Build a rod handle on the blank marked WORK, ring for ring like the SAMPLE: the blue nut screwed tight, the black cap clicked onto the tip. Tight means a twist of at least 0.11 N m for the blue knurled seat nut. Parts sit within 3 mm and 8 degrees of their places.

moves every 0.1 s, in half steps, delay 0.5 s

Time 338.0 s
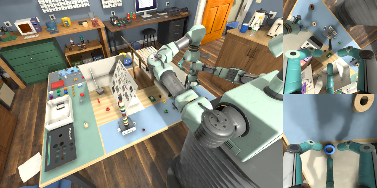C544 R603713486500600499401500516043t500471633i526514633m475515632e652644435 L570628432500600500518500402042t500530632i525486632m475486632e516587391

hold
R500494496
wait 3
Rt500505500i496498500m503498500
Rt500506500m504497500
Rt500505500i495498500
Rt500503500i496498500m504498500
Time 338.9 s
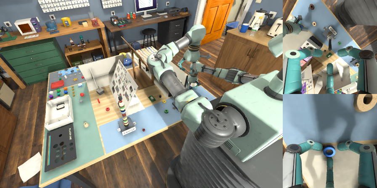C544 R603714485500600500401500516043t500471633i526514633m475515632e651645434 L570628432500600500518500402042t500530632i525486632m475486632e516587391

Rt500503500i496497500m504498500
Rt500503500i496497500m504498500
Rt500503500i496497500m504498500
Rt500500499i498499499m501499499
Rt500501498i496498497m504498497
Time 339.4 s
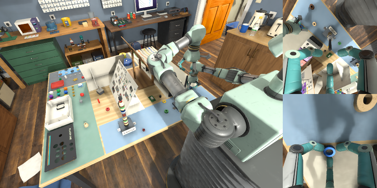C544 R603714485500600500401500516033t500476633i521512633m478512632e651645434 L570628432500600500518500402042t500530632i525486632m475486632e516587391

Rt500504497i493496495m507496496
Rm507496496
hold
Rm506497497
